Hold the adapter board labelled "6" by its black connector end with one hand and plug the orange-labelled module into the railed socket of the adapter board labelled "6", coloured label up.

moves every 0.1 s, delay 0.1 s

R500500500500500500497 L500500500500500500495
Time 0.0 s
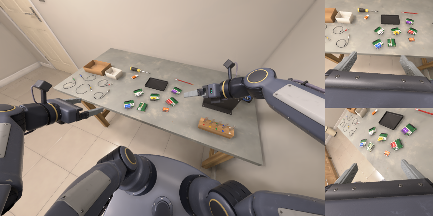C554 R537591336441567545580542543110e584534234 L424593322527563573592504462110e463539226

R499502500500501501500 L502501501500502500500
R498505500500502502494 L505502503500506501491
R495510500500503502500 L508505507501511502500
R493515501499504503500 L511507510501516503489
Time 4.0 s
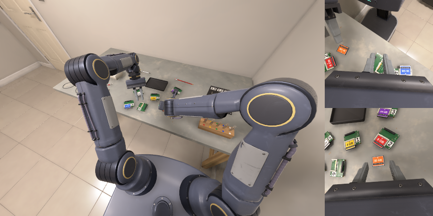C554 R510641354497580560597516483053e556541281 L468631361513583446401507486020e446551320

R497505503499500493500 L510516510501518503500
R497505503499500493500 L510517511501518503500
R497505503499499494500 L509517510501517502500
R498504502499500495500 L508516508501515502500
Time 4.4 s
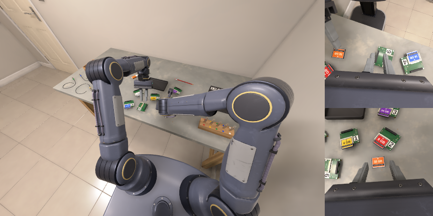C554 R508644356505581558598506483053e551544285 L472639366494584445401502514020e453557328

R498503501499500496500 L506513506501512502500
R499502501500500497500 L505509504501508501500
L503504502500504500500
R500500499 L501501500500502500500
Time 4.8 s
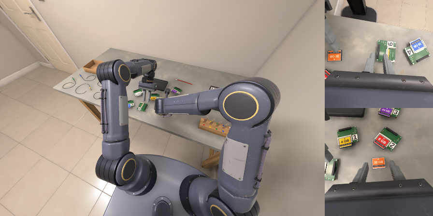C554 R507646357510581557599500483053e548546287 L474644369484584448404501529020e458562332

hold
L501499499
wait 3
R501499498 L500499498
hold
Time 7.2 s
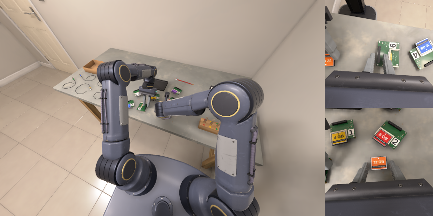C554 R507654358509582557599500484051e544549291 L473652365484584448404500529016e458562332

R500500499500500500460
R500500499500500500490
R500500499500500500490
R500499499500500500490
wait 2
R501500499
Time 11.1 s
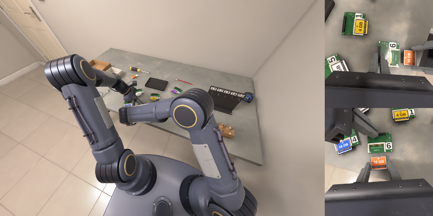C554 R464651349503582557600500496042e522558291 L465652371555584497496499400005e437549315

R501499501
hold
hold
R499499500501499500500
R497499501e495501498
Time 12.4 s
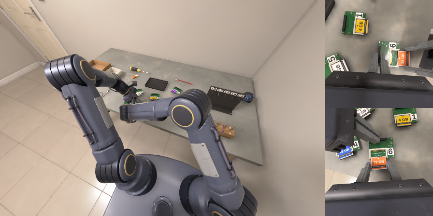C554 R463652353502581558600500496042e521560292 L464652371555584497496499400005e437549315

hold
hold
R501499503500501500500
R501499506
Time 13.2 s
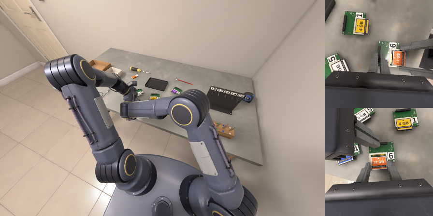C554 R463652356503582557600499495050e521561294 L464652371555584497496499400005e437549315

hold
R500500498499500500500
R500501493492500501500
R500503489486500501500
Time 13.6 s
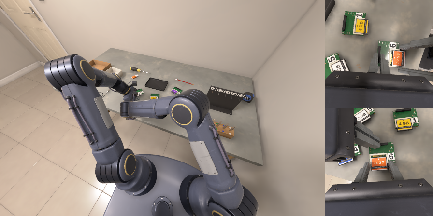C554 R463652355503585553600500495048e522562295 L464652371555584497496499400005e437549315

R500504487483500501500
R500504486482500501500
R500503488485500501500
R500502491489500501500
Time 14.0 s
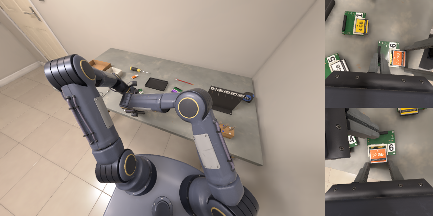C554 R463654350502595531600500495048e527567301 L464652371555584497496499400005e437549315

R500501494494500501500
hold
hold
R501499499500500500478
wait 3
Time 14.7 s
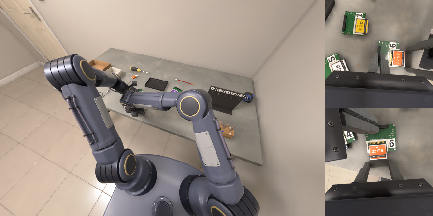C554 R463654349501597525600500495048e528568303 L464652371555584497496499400005e437549315

hold
hold
R500499500
R501499502 L501499498
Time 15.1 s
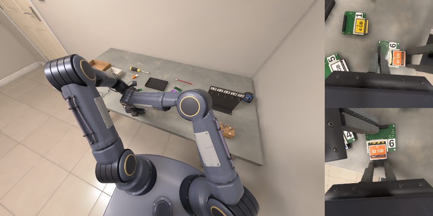C554 R463654349501597526600500495026e528568303 L464652371555584497496499400005e437549315

R501499505
R501499506501500500500 L501500496
R501499506502500500500 L500500494499501500500
R501498508 L500501492
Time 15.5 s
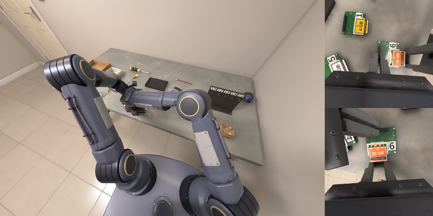C554 R463655351501597525600500495026e527569303 L464652371554584498496500400005e437549314

R502498510503501500500 L501501491497502500500
R502498511 L502501490
R502497511 L502502489
hold
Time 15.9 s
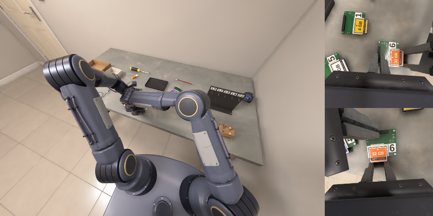C554 R463655352502597526600499495026e527570303 L464652370554584498495500400005e437549314

hold
R502497507 L502501492
R502498504503500501500 L502501495497501500500
R502498500501500501500 L502500497498500500500
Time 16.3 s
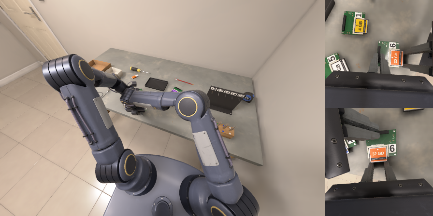C554 R463655352502597526600500495026e527569303 L464652370554584497495500400005e437549314

R502498497 L502500499500499500513
R501498497 L501500500
L501500500500500500500
hold
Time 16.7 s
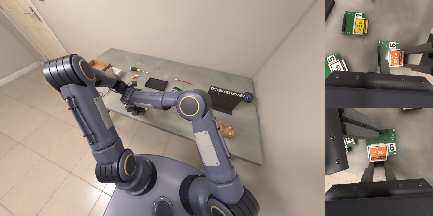C554 R463654351501597526600500495026e528569303 L464652371554584498496500400005e437549314

R500499499500500500500
hold
R500498498 L500497499
R501492497502500500500 L498492500
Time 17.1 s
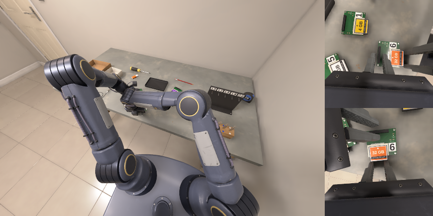C554 R463654351501597526600500495026e528569303 L464652371554584497496499400018e437549314

R501484496503500500534 L496484501
R500476494505500500500 L494475501
R500469492507500499500 L491469503
R500464492507500499500 L490465503
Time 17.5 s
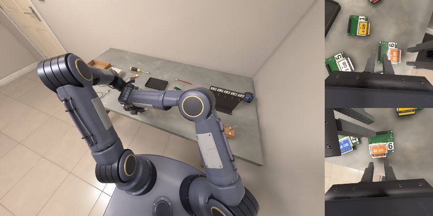C554 R463644349502594533600500495031e529562298 L461642372554584497496500400018e437546310

R500464492507500500500 L490464503500500500532
R501468493507500500500 L492468503
R501476494505500499500 L494476502
R500487497 L497488500
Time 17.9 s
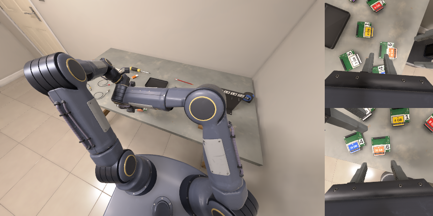C554 R463632347502591541600500495060e530556293 L458630373554584498496499400032e437544306

R500495498501500500500 L499495500
L500499499
hold
hold
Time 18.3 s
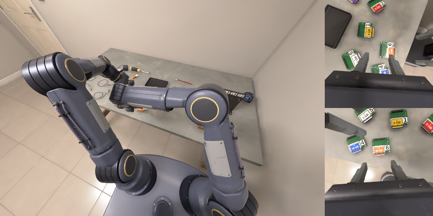C554 R463630346502590543600500495060e531554292 L457628374554584497496499400050e436543305

hold
hold
hold
hold
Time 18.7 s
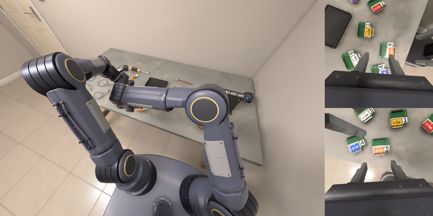C554 R463630346502591542600500495060e531554292 L457628374554584497496499400050e436543305

hold
hold
hold
hold
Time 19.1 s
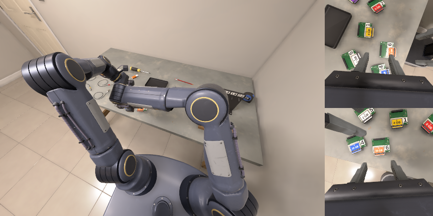C554 R463630346502591542600500495060e531554292 L457628374554584497496499400050e436543305

done
